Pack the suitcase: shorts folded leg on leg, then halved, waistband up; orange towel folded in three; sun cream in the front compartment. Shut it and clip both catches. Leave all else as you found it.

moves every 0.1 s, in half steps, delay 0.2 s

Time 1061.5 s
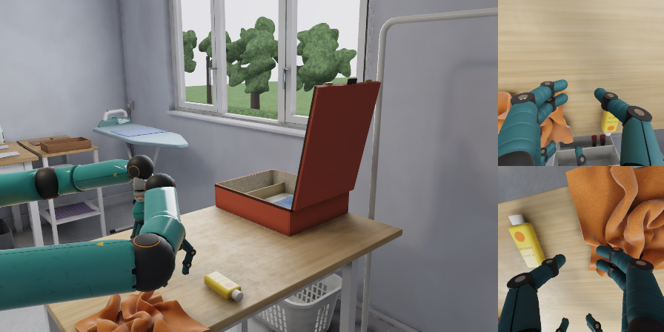C515 R453636480503600506419506442045t500468645i512530647m488530646e455586403 L431634515506600500580495560040t500529646i512472647m488472646e355589532

R539516448488484509500 L520514449495500513500
R535514455489486507500 L519512455496502511500
R528510468492488507500 L515508465497502510500
R520508477493492505500 L510504474499500506500
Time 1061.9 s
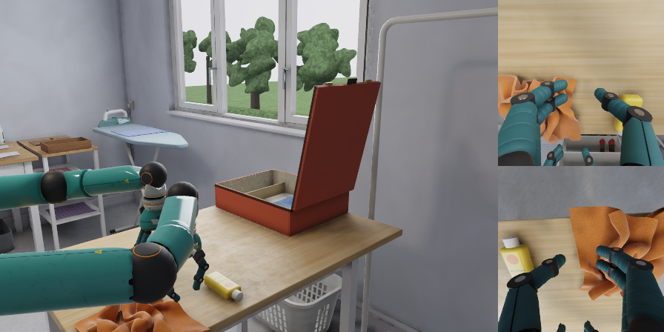C515 R461639470497600499425497434045t500468645i512530647m488530646e457587397 L435637505497600497580504560040t500529646i512472647m488472646e364589523

R511506485496496502500 L503504486
hold
L500502500
hold
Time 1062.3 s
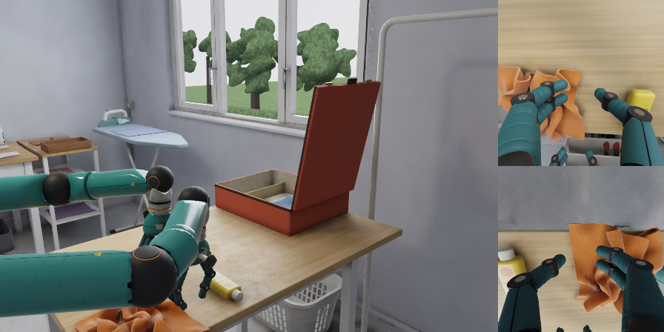C515 R463640466494600496428493431045t500468645i512530647m488530646e457587395 L436638502494600496580507560040t500529646i512472647m488472646e367589519

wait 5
R503506499i500499500 L509504501500506500500t500498499i500502499
R505512499t500506499i500495499m500495499 L519510499500510500500t500495499i500504499m500503500
R508518498499500497500t500503500i500498500m500498500 L525514496500516500500t500498500i500502500m500501500
R509520496t500507499i500494499m500495499 L526518494500522500500t500494499i500504499m500504499
